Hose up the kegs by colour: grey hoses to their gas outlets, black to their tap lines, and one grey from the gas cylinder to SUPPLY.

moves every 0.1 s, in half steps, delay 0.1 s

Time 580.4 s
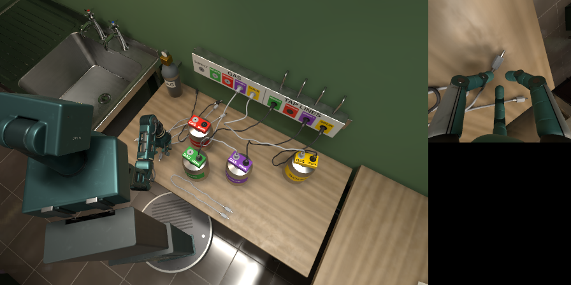C565 R417808384472595485404473510026t500479652i519511653m482510653e414756327

R495490505477444488500
R496492503482454491500
R496494503487466495500
R498496502491480496500
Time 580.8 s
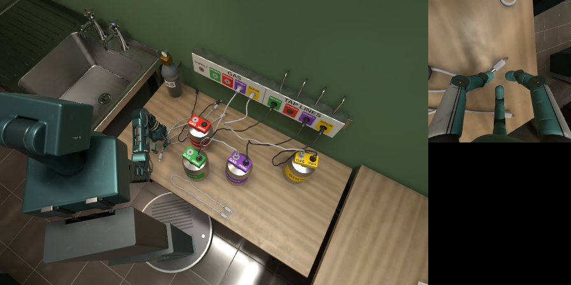C565 R417806385489592464405479477026t500479652i519511653m482510653e412754336

R500498500495490497500
hold
R500500500
hold
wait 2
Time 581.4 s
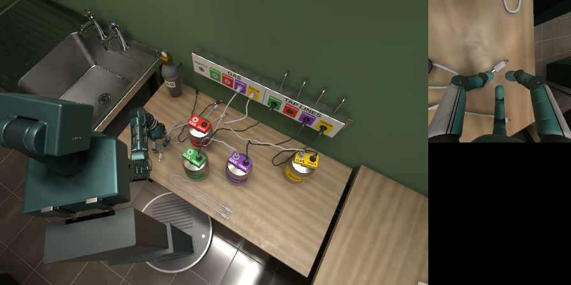C565 R417806385493591460406480471026t500479652i519511653m482510653e411753337

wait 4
R502512491500498500500
R505526485
R506532480
R507530482
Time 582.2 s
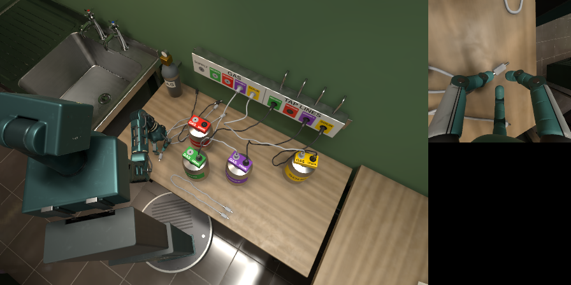C565 R417809383493591460407480470026t500479652i519511653m482510653e411754336

R504528489
R501530496
R500528500
R500524500
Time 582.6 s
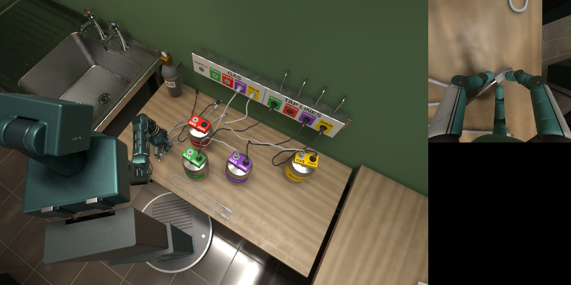C565 R418815381493591460407480470026t500479652i519511652m482510653e412754333

R499518496i499499500
R498516488
R497514486i495497500
R496508489t500501500i496498499m502499499
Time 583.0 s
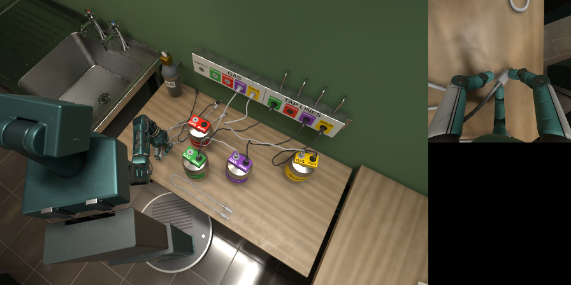C565 R418817380493591459407480470028t500479652i523513653m482510653e412754334

R498508488498500500500t500504499i493496497m507496497
R498508492496500501500t500504498m507496497
R499508496488500502500t500503499
R498506498480500504500
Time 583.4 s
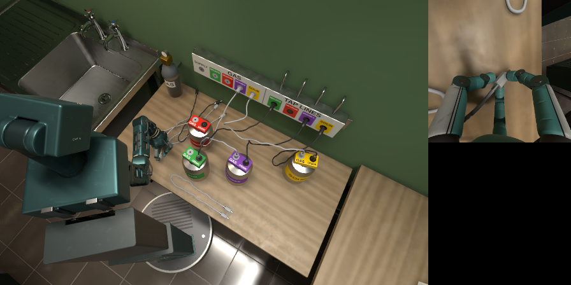C565 R417817378493590457407479471020t500483651i519511651m486508651e412755332

R500506500475500505500
R500508502469500506500i495497499m504498498
R500508502467500507500t500501500i494497498m506497498
R498506502469500506500t500502500i492496497m508496497
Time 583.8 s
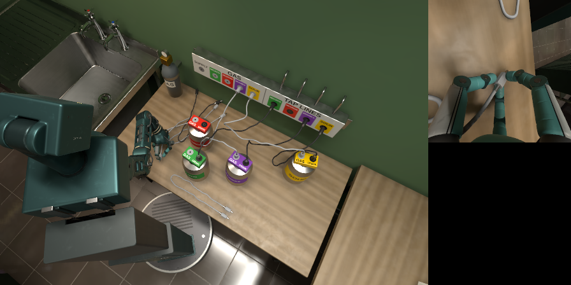C565 R418817379490580441408470476018t500485650i518511651m487508651e412752342

R498504498478500504500t500503500i491495496m509495496
hold
Rt500504498i491495495m510494494
hold
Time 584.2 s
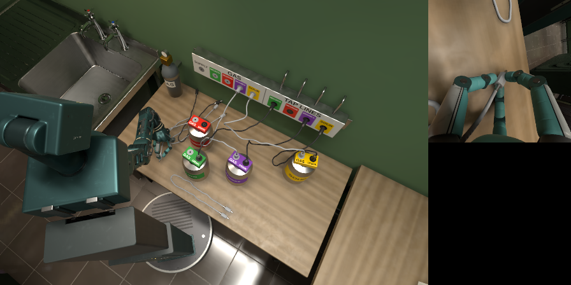C565 R418817379488572431408466480016t500485650i517510651m487507651e412747353

Rt500506498i489494495m513493493
R500498498t500507497i488494494m513493492
R500490498i487493494m514492492
R500480500t500509496i486493493m515491491
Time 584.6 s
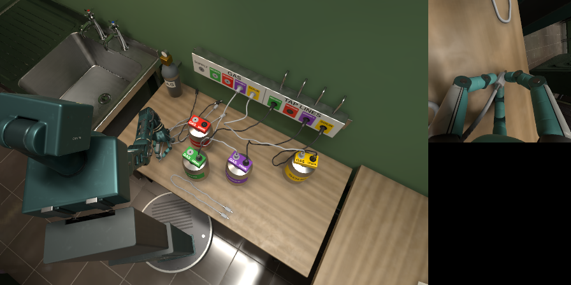C565 R417817378488572432408466480015t500485650i516509650m488507650e412748352

R500474500i486492492
R500470500t500510495i485492491m516490490
R500472498t500511495i484491491m517490489
R498482500t500512494i483491490m518489488
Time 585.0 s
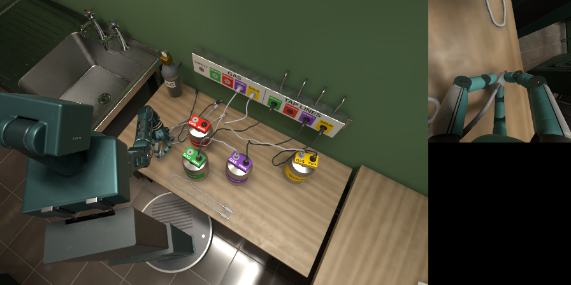C565 R417812378488572432408466480015t500485650i516509650m488507650e412749350

Rt500513493i482490489m519489487
hold
Rt500514493i480489488m520488486
R501496504502500502500t500515492i479489487m521487485
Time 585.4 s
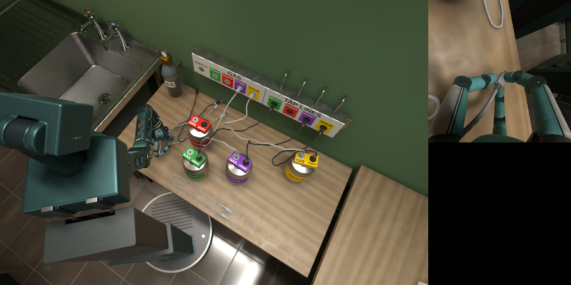C565 R417810378488572432408466480014t500485650i516509650m488507650e412749350

R504484520511494504500i478488486m522487484
R506468538522490506500t500516491i478488485m523486483
R509446553536484507500t500517491i477488485m524486483
R510428559544480507500t500517490i476487484m524485482
